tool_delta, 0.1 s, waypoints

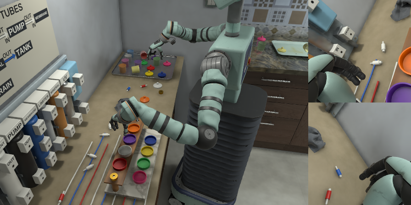R 4 655 1355, 0 100 0, -100 0 -9, 47, tips 13 -2 104, 13 80 105, 5 37 62. L -146 724 789, -1 100 0, 76 1 -65, 44, tips 13 -11 104, 20 -67 106, 6 -67 105. Base. Camera 1727, 0 59 81, 100 0 0

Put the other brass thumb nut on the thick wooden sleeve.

R501500501500500500501t500500500i500501500m500500500 L519481508501501500501t500500500i500500500m500500500
